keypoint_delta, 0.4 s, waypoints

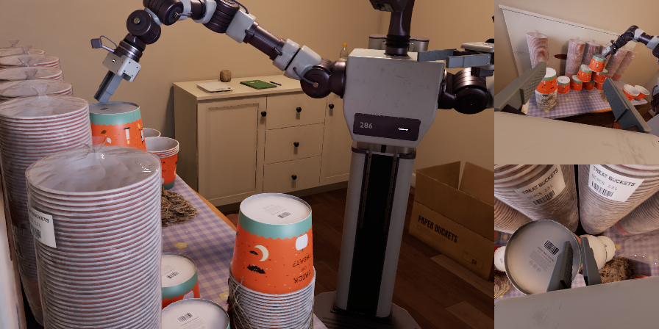R -375 313 1230, -50 82 -28, -59 -8 80, 16. L 413 153 1056, -98 7 -19, -18 5 98, 104. Camera 1444, 1 36 93, 100 -3 0

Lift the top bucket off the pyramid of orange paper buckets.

R499502501491499510510502485 L499500500
